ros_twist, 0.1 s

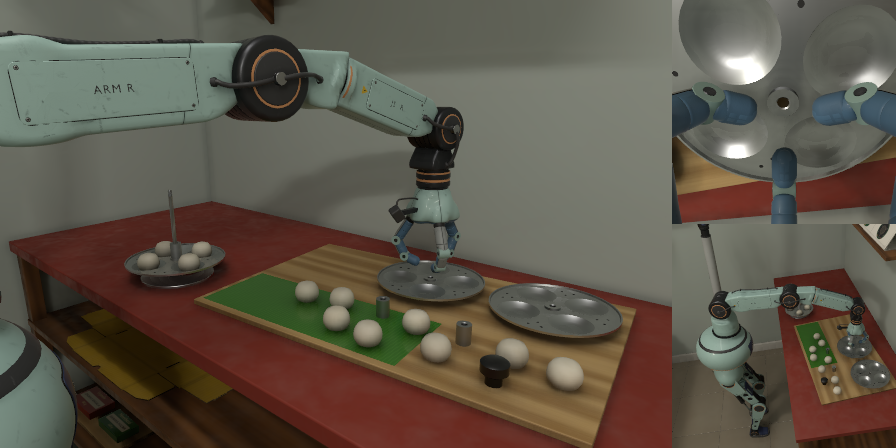R 691 -138 49, 1 -1 -100, 65 76 -1, 40, tips 0 -27 133, 24 14 133, -24 14 133. Base. Camera -65 -573 362, 72 64 -26, 66 -75 -1

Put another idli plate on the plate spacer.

twist: {linear: {x: -0.001, y: -0.001, z: -0.040}, angular: {x: 0.00, y: 0.00, z: 0.00}}
gripper: {position: 0.042}
thumb: {thumb_x: 0.000, thumb_y: 0.015, thumb_z: -0.019}
index: {index_x: 0.015, index_y: 0.008, index_z: 0.013}
middle: {middle_x: -0.018, middle_y: 0.003, middle_z: 0.011}
cmd_vel: {linear: {x: 0.000, y: 0.000}, angular: {z: 0.00}}
